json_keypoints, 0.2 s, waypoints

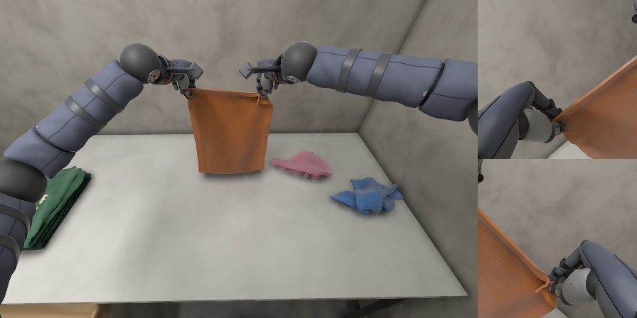R 716 -70 1199, 36 8 -93, 91 20 37, 0, tips 13 36 125, 21 52 126, 4 52 126, -12 47 121, -28 49 109. L 714 144 1198, 36 -7 -93, -91 18 -37, 0, tips 15 -40 125, 21 -52 126, 5 -51 126, -13 -47 122, -28 -49 109. Base. Head 0 45. Camera 132 0 1495, 71 0 -71, 0 -100 0
{"right": {"points": [672.9, -78.9, 1310.2, 706.5, -71.6, 1194.9, 724.9, -67.5, 1202.3], "thumb": [12.8, 36.4, 124.9], "index": [20.8, 51.6, 126.0], "middle": [4.4, 51.6, 126.3], "ring": [-12.4, 47.4, 121.2], "little": [-27.8, 48.7, 108.7]}, "left": {"points": [670.3, 152.8, 1309.7, 704.5, 145.8, 1194.4, 722.8, 142.3, 1201.8], "thumb": [15.3, -39.7, 125.1], "index": [21.1, -52.2, 126.2], "middle": [4.5, -50.5, 125.6], "ring": [-12.8, -47.1, 121.7], "little": [-27.9, -49.0, 109.4]}, "base": [0.0, 0.0, 0.000], "head": [-0.001, 0.785]}

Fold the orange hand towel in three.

{"right": {"points": [655.2, -79.6, 1292.4, 685.9, -73.2, 1176.1, 704.3, -69.1, 1182.9], "thumb": [19.1, 70.4, 108.5], "index": [18.7, 30.9, 116.1], "middle": [4.9, 40.4, 120.1], "ring": [-12.5, 47.3, 121.2]}, "left": {"points": [652.1, 153.7, 1292.0, 683.3, 146.7, 1175.9, 702.2, 143.1, 1182.9], "thumb": [19.0, -73.4, 108.5], "index": [19.1, -31.5, 117.0], "middle": [4.9, -41.4, 120.7], "ring": [-12.8, -47.0, 121.7], "little": [-27.7, -49.5, 109.4]}}
